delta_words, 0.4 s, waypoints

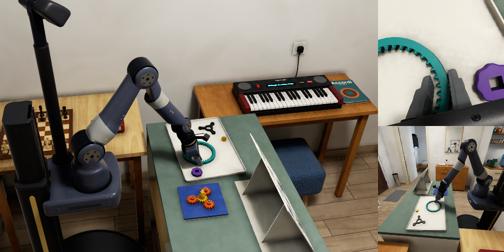R 85 1358 1522, 39 92 3, 7 0 -100, 23. Base. Camera 1378, 2 61 80, 100 -3 0

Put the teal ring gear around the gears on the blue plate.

R up 4 close 23 B500500500
